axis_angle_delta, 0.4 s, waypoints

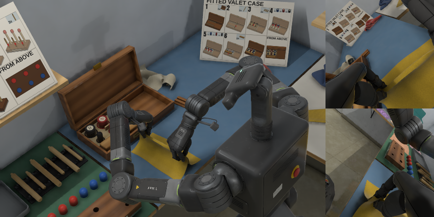R 339 28 61, 0 1 -100, 2 100 1, 0, tips 14 36 124, 22 46 124, 7 47 125, -10 43 56, -22 42 51. L 534 25 62, 1 -1 -100, 2 100 -1, 0, tips 16 -37 125, 26 -47 125, 7 -49 125, -10 -42 56, -22 -42 51. Base. Camera -484 926 1496, 51 -51 -69, -73 -68 -5

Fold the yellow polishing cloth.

right position: 0.0 0.3 3.5; rotation: -0.92 0.38 0.05 0.5; gripper: 0.0; thumb: 0.4 3.0 -1.4; index: -0.3 -1.2 -0.7; middle: -0.3 -1.3 -0.8; ring: 0.0 0.1 0.0; little: 0.0 0.0 0.0
left position: 0.0 0.2 3.4; rotation: 1.00 0.04 0.07 0.5; thumb: 0.3 -3.3 -1.5; index: -0.7 1.3 -0.7; middle: -0.3 1.4 -0.9; ring: 0.0 0.0 0.0; little: 0.0 0.0 0.0
base: 0.0 0.0 0.0
